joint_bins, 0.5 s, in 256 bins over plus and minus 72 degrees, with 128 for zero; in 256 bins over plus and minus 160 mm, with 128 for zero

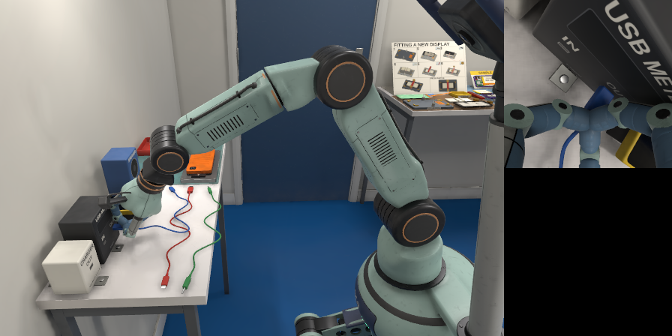R joints -2 13 92 -18 30 91, 628 -15 41, 54 -13 -83, 18 -95 26, 0, tips 0 -4 133, 6 4 131, -6 5 133. Torso joints 72. Base. Camera 352 607 516, -3 -88 -47, -100 4 -2

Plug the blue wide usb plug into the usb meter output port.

128 122 136 126 125 130 50 128 128 128 128 128 128 128 128 128 128 129 128 128
